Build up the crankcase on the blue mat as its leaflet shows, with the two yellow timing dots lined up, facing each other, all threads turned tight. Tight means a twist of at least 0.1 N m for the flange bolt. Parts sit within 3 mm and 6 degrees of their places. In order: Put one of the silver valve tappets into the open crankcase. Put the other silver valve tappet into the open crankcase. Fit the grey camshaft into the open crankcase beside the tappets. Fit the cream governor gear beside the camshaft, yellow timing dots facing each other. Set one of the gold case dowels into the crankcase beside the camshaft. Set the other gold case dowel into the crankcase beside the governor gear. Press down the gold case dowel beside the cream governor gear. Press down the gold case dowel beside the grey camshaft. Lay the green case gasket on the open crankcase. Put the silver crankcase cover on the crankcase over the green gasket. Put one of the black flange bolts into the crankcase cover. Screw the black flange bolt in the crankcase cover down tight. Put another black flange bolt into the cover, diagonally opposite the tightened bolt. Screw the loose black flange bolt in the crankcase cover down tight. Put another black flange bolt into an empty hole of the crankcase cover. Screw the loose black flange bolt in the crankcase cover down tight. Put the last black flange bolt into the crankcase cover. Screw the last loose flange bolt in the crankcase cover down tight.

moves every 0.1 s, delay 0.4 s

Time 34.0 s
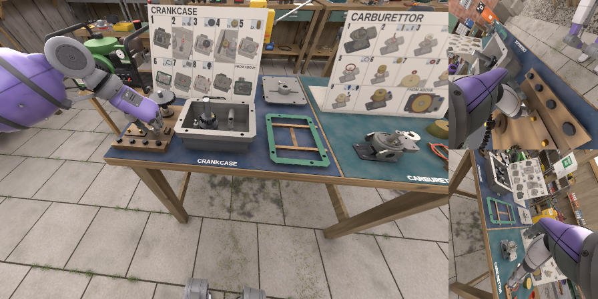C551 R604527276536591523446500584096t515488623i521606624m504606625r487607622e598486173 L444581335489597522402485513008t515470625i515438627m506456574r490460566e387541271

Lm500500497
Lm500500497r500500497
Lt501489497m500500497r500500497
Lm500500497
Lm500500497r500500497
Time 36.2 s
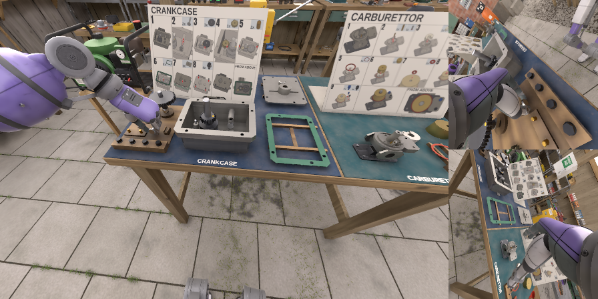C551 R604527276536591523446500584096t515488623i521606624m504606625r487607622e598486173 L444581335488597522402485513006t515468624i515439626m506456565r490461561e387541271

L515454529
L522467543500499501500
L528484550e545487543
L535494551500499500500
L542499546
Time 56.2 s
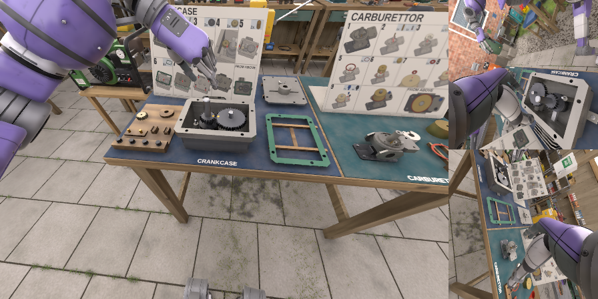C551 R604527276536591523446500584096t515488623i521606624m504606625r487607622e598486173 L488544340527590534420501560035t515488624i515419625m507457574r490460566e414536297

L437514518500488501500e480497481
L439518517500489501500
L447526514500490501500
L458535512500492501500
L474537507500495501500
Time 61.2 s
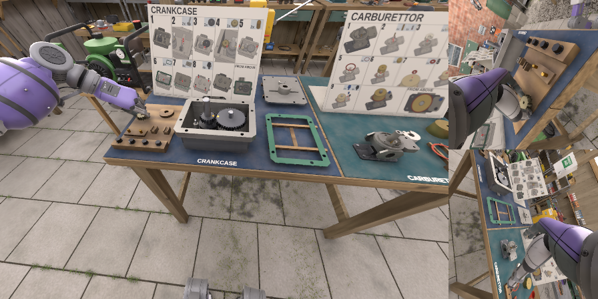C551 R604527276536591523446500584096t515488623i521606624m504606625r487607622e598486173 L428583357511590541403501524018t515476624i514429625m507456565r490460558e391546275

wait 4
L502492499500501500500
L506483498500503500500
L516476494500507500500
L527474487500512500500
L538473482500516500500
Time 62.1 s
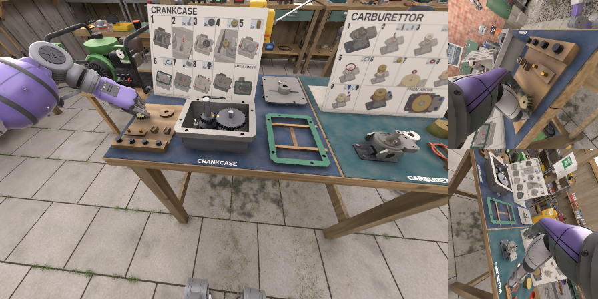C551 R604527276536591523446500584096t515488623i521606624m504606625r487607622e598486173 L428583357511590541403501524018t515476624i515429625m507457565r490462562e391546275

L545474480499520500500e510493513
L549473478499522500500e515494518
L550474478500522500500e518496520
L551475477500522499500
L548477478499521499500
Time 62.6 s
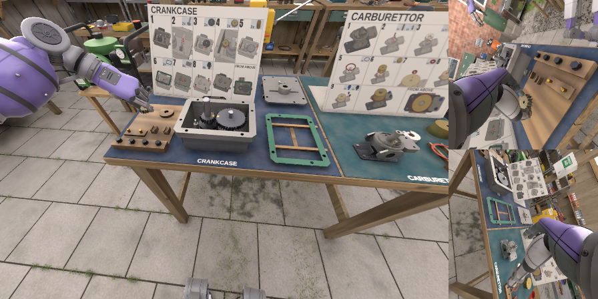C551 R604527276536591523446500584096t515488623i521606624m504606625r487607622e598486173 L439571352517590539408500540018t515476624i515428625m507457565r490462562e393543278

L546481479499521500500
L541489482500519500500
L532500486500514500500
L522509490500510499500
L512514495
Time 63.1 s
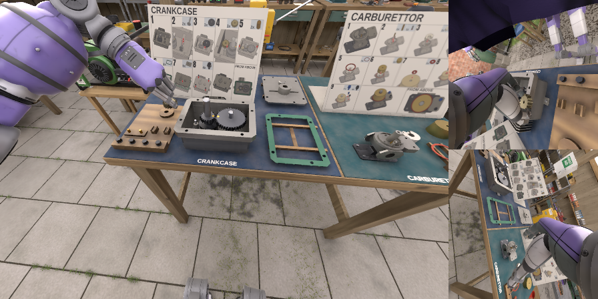C551 R604527276536591523446500584096t515488623i521606624m504606625r487607622e598486173 L463559341530590530428500569018t515475624i515428625m507457564r490462562e403541288

L505515498e499503499
L500513500e496502497
L499508500500500500500e498503498
L500505500
hold
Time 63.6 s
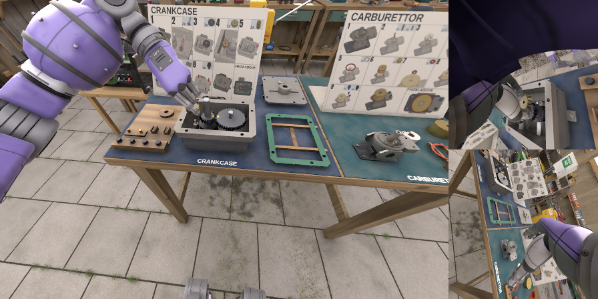C551 R604527276536591523446500584096t515488623i521606624m504606625r487607622e598486173 L481558332537590521449501586018t515475624i515428625m507457565r490462562e412543294

hold
hold
L499501500
L498503499500501500500
L498505499499502499500
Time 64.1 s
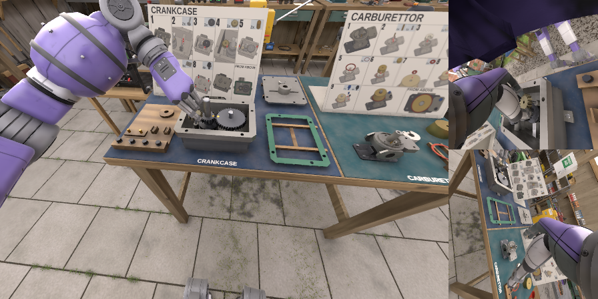C551 R604527276536591523446500584096t515488623i521606624m504606625r487607622e598486173 L481562332537590521449501586018t515475624i515428625m507457565r490462562e411544294

L498506499499502499500
L499506500
L499506500500501500500
L500506500
L500506500
L500506500
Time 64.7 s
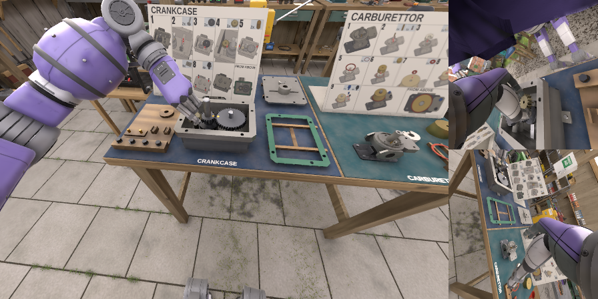C551 R604527276536591523446500584096t515488623i521606624m504606625r487607622e598486173 L480564332538590519451502587018t515475624i515428625m507457564r490462562e411545293

L500505500
L500503500
hold
hold
hold
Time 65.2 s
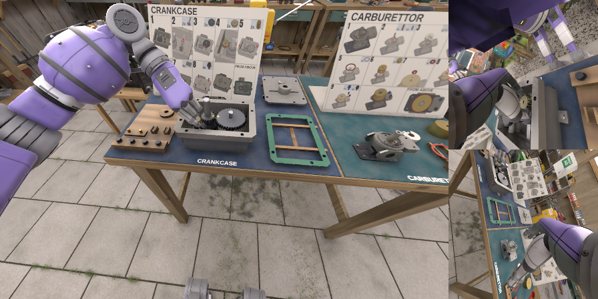C551 R604527276536591523446500584096t515488623i521606624m504606625r487607622e598486173 L480567332539590519452502588018t515475624i515428625m507457565r490462562e411547293

Lt501494499i501505499r500501501
Lt500499500i500501500r500500501
Lt500501500i500499500r500499500
Lt500502500i500499500r500499499
Lt500502500i500498500
Lt500503500i500498500
Lt500502500i500498500
Lt500503500i500499500m500500504r500500502
Lm500500505r500499503
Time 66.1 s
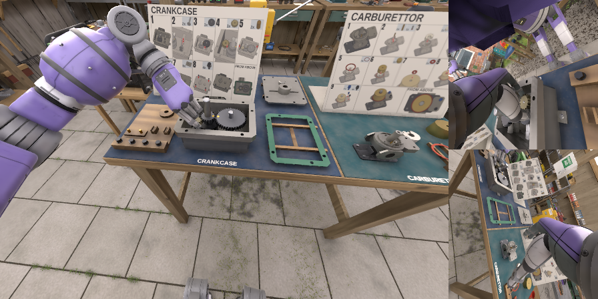C551 R604527276536591523446500584096t515488623i521606624m504606625r487607622e598486173 L480568332539590519452502588021t515477624i515426626m507457565r490461562e411547293

hold
hold
L500491500
L498481500500499500500
L490474500499493501500m500500502
L478475501497486502500m500500503r500500501
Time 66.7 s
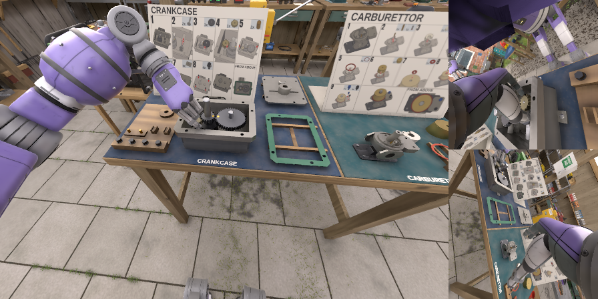C551 R604527276536591523446500584096t515488623i521606624m504606625r487607622e598486173 L480568332539590519452502588025t514480624i515424626m507457569r490461564e411547293

L461486502495476503500m500500504
L449497504493468504500e460492468
L443505504492464505500r500499501e458490462
L443508504492463505500e462490460
L448512504493467505500e470492463
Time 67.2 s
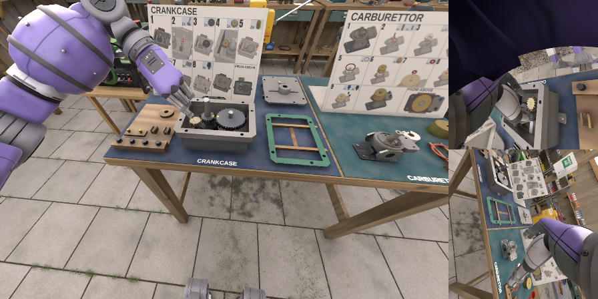C551 R604527276535591523446500584096t515488623i521606624m504606625r487607622e598486173 L473558332534592522440503580025t515481624i515424626m507457572r490460565e408543292

L453515504494470504500
L465519503495478503500
L477521502497486502500
L488521501498492501500
L496518500
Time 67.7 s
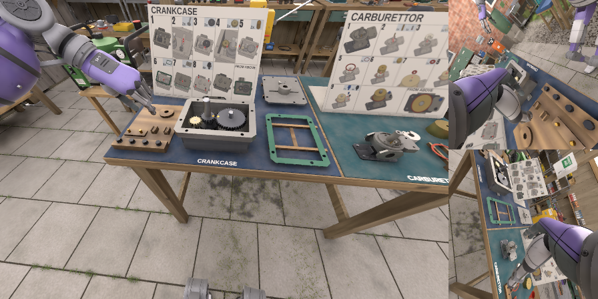C551 R604527276535591523446500584096t515488623i521606624m504606625r487607622e598486173 L444562335510597523404504528025t515481624i515424626m507457574r490460566e388538273

L500513500
L500509500
L500504500
hold
hold
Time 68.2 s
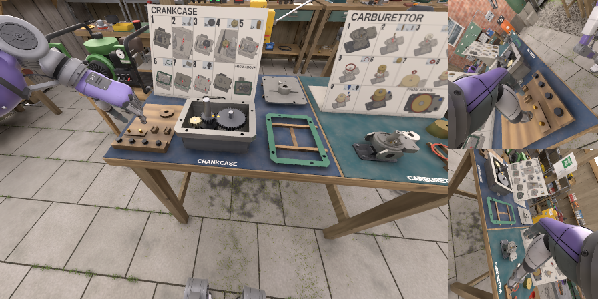C551 R604527276536591523446500584096t515488623i521606624m504606625r487607622e598486173 L435572335504598520400503509025t515481624i515424626m507457574r490460566e383538265

Lt501498501i500503500
Lt501493501i500509500
Lt500499500i500502500
Lt500493499i500507499m500500499r500500499
Lt500496500i500504500m499500501r499500500
Lt500496500i500505500
Lt500497500i500504500r500500501
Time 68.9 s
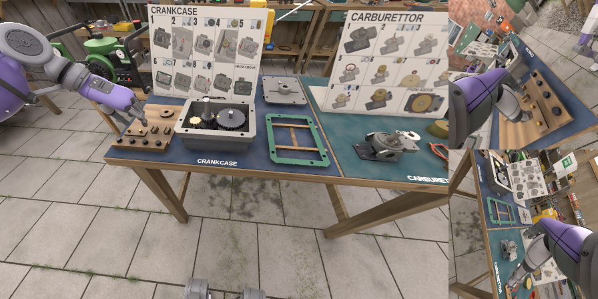C551 R604527276536591523446500584096t515488623i521606624m504606625r487607622e598486173 L435573335504598520400502509022t515479625i515427626m507457574r490460566e383538264

Lt500497499
Lt500492498i501508498m500500498r500500498
Lt500501500i500501500m500499500r500501500
L500502500t500497500i500505499m500500499r500500499
L500507501500500501500t500502501i499497501m500500501r500500501
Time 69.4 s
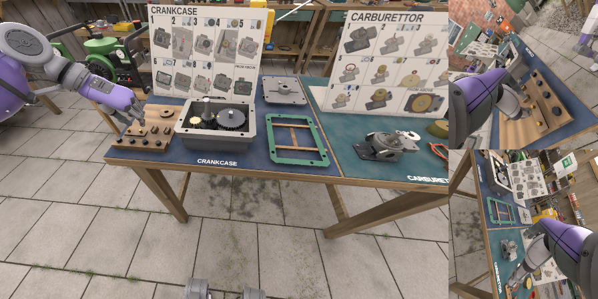C551 R604527276536591523446500584096t515488623i521606624m504606625r487607622e598486173 L435573335504598520400502509013t515473624i515434625m506457574r490460566e383538264

L500513502t500497500i500502500
L500515502t500501501i500497501
L499513501i500498500
L499509500
L500507500
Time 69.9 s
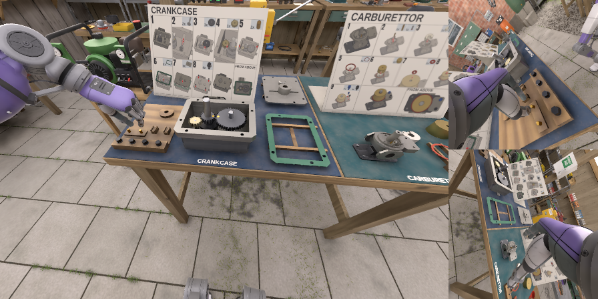C551 R604527276536591523446500584096t515488623i521606624m504606625r487607622e598486173 L435575335504598520400502509006t515469624i516439625m506457573r490460565e383539264

hold
hold
hold
Lt500494500i500503501
hold
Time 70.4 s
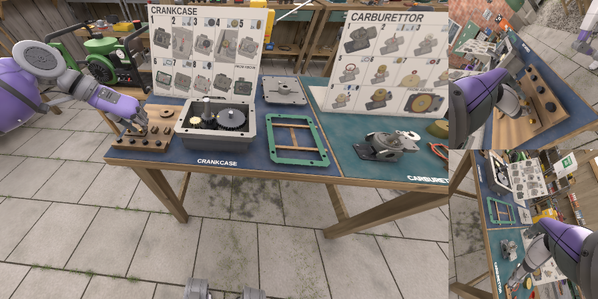C551 R604527276536591523446500584096t515488623i521606624m504606625r487607622e598486173 L435580336503598520400502509008t515470625i516437625m506457574r490460566e384540264

Lt500493499i500505500
Lt500494500i500507500
Lt500495500i501507500
Lt500496500i501506500
Lt500497498i501505498
Lt501494497i501507497m500500497r500500497
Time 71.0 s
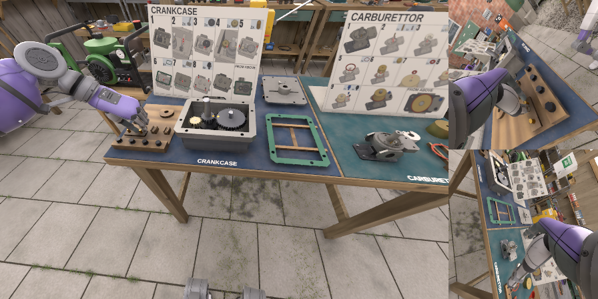C551 R604527276536591523446500584096t515488623i521606624m504606625r487607622e598486173 L435581336503598520400501509002t515465625i516439626m506457574r490460566e384541264

Lt501495498i501506498
Li501504498m500500497r500500497
Lm500500497r500500497
Lr500499498
Li500504499m500500498r500499498
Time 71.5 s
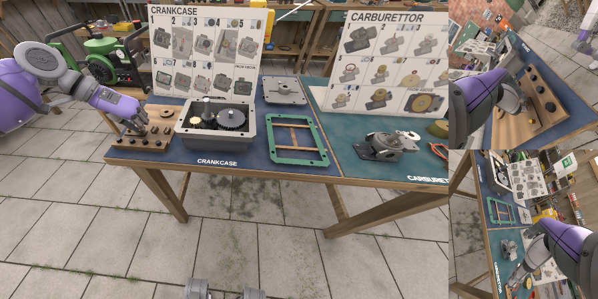C551 R604527276536591523446500584096t515488623i521606624m504606625r487607622e598486173 L435581336503598520400502509000t515463624i516444626m506457574r490460566e384541264

hold
hold
Lm500500499r500501500
hold
hold
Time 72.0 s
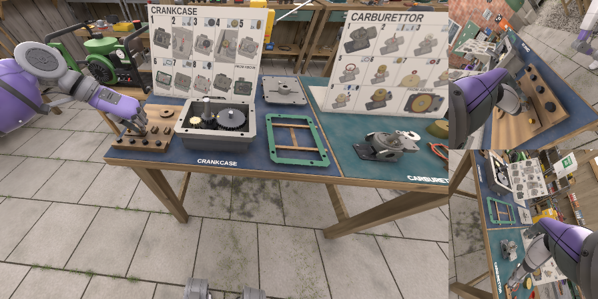C551 R604527276536591523446500584096t515488623i521606624m504606625r487607622e598486173 L435581336503598520400501509000t515463624i517443625m506456569r490459561e384541264

Lr500501500
hold
Lr500501500
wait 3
L500494500
L501487501
L508481507
L516479515
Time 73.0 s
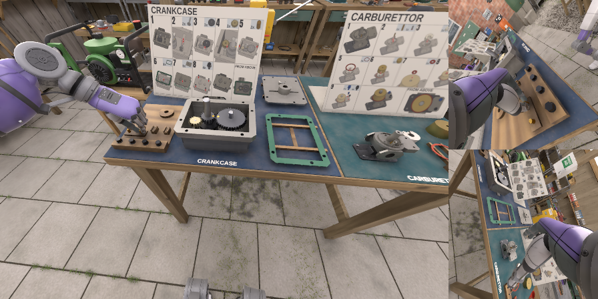C551 R604527276536591523446500584096t515488623i521606624m504606625r487607622e598486173 L435581336503598520400502509000t515462624i516443626m506456568r490461561e384541264

L527477525e520501531
L535474533
L541473538
L543474539
L545475537
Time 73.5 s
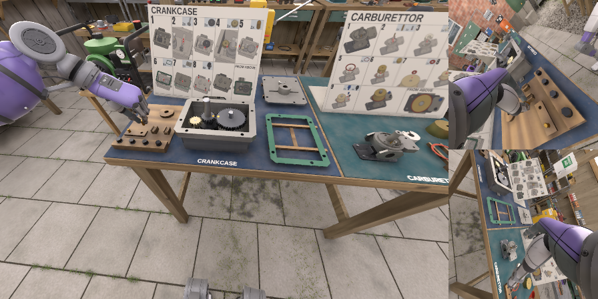C551 R604527276536591523446500584096t515488623i521606624m504606625r487607622e598486173 L439573340503598520400502509000t515462624i516443626m506456568r490461561e386541269

L548477533
L555481525
L559488514e539488521
L563494505e535492516
L563498499e532496512
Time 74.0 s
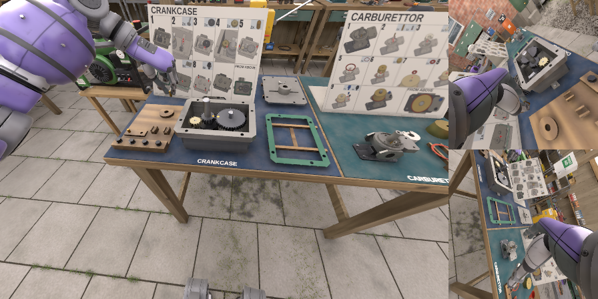C551 R604527276536591523446500584096t515488623i521606624m504606625r487607622e598486173 L462559360503598520400502509000t515462624i516443626m506456568r490461561e406538291

L563500495
L565500494
L563500490
L559500484
L542500472
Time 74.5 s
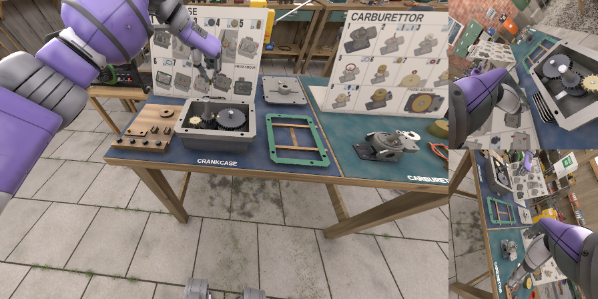C551 R604527276536591523446500584096t515488623i521606624m504606625r487607622e598486173 L494554364503598520400501509000t515462624i516443626m506456568r490461561e428532303

L523501462e491506498
L506503461
L498506467
L496511480
L498513489
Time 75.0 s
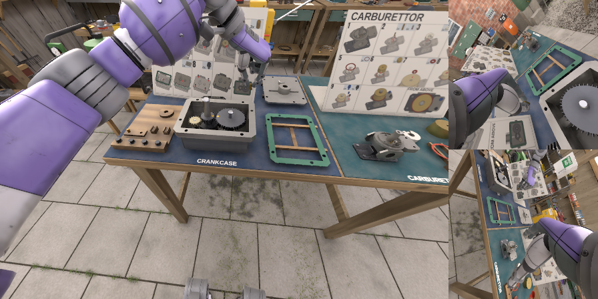C551 R604527276536591523446500584096t515488623i521606624m504606625r487607622e598486173 L522554354503598520400501509000t515462624i516443626m506456568r490461561e444532307

L499511496
L499509499
hold
L500502500
hold
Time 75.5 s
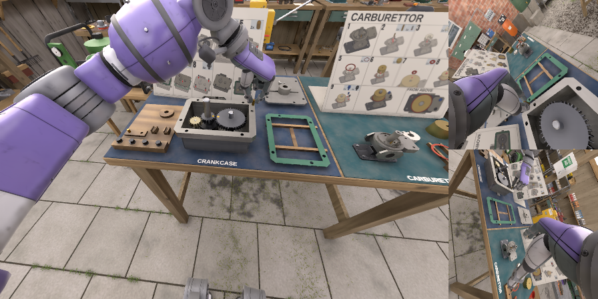C551 R604527276535591523446500584096t515488623i521606624m504606625r487607622e598486173 L522559342503598520400501509000t515462624i516443626m506456568r490461561e436537305

hold
L500502499
L501503498500500501500
L501504498
L500503499
L500504500
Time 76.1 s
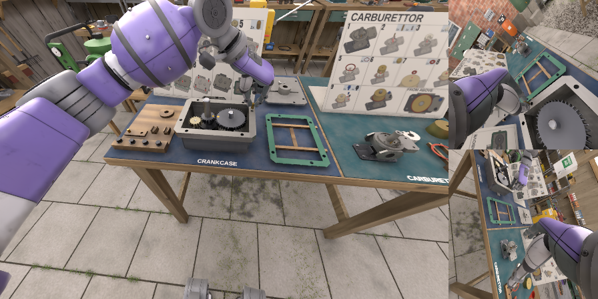C551 R604527276536591523446500584096t515488623i521606624m504606625r487607622e598486173 L522561342503598520400501509000t515462624i516443626m506456568r490461561e436539305

L500503500
L500502500
hold
hold
Lt500498499i500502499
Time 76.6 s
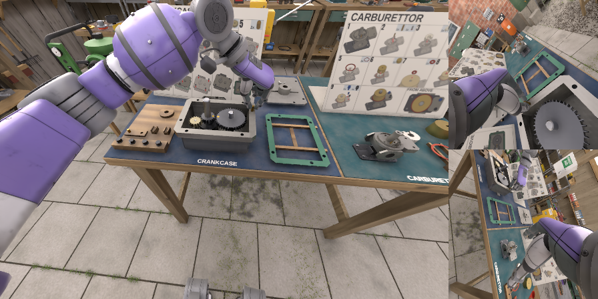C551 R604527276536591523446500584096t515488623i521606624m504606625r487607622e598486173 L522563341502598520400501509000t515462624i516443626m506456568r490461561e436540305

Lt500501500i500501500
L500501500i500499500
Lt500502500i500498500
Lt500502500i500497500
Lt500503500i499497500
Lt500506500i499494500m500500502r500500502
Lr500500504
Lm500500502r500499504
Lm500500502r500499503
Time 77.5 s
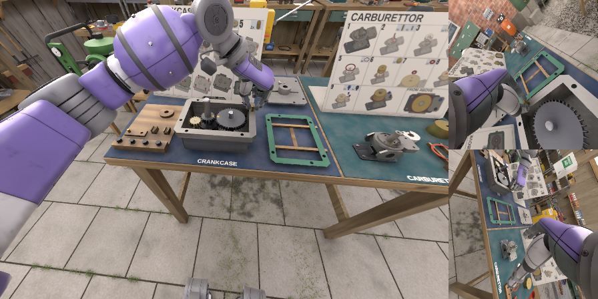C551 R604527276536591523446500584096t515488623i521606624m504606625r487607622e598486173 L522563341502598520400501509001t515465624i516441626m506456568r490461561e436540304

Lm500500502
Lm500500502r500500501
Lm500500502
Lm500500502
Lm500500502
hold
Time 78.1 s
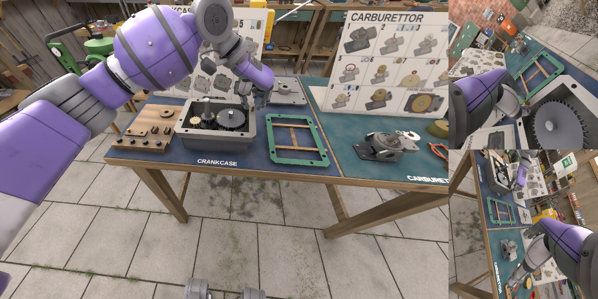C551 R604527276536591523446500584096t515488623i521606624m504606625r487607622e598486173 L522563341502598520400501509009t515470624i515436626m506456572r490460565e436540304

hold
L500490500
L499477500
L496463500
L488457499
L466467498e478484496
L445481497e457492488
L433494497
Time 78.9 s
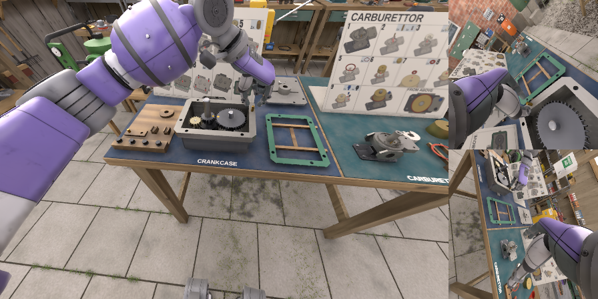C551 R604527276536591523446500584096t515488623i521606624m504606625r487607622e598486173 L522559341502598520400501509009t515470624i515435626m506456574r490460566e436538305

L431500496
L432504496
L431505496
L431505495e457503468
L431504496e460500466
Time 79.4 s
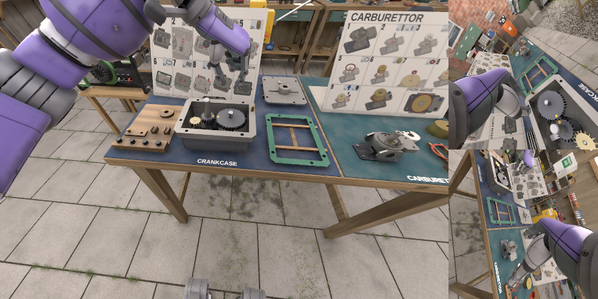C551 R604527276535591523446500584096t515488623i521606624m504606625r487607622e598486173 L501545340503598521400501509009t515470624i515435626m506456574r490460566e422532301

L433504496499500500500e466499467
L433505496e471499468
L433509496e474498468
L436515496500500500500
L447526497
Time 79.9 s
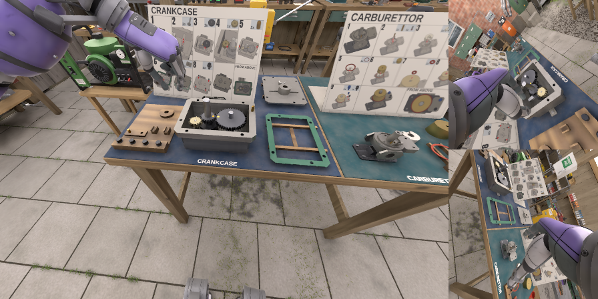C551 R604527276535591523446500584096t515488623i521606624m504606625r487607622e598486173 L465547338503598521400501509009t515470624i515435626m506456574r490460566e398534285

L459536498
L476539499
L489536499
L497529500
L500522500
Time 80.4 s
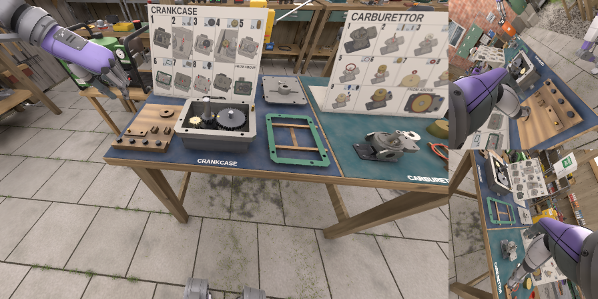C551 R604527276535591523446500584096t515488623i521606624m504606625r487607622e598486173 L432553336504598521400502509009t515470624i515435626m506456574r490460566e385534268

L501515500
L500510500
L500505500
hold
hold
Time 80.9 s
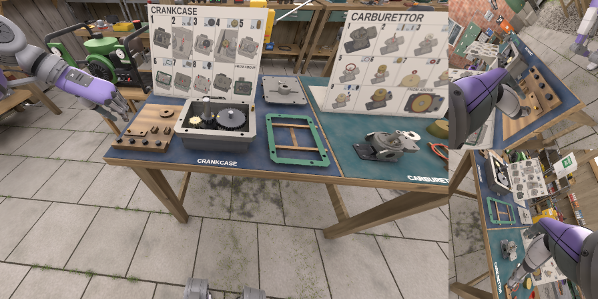C551 R604527276536591523446500584096t515488623i521606624m504606625r487607622e598486173 L425569336504598520400502509009t515470624i515435626m506456574r490460566e382537263

L500507500
L501514499
L500516499500501500500
L500513499
L500510500
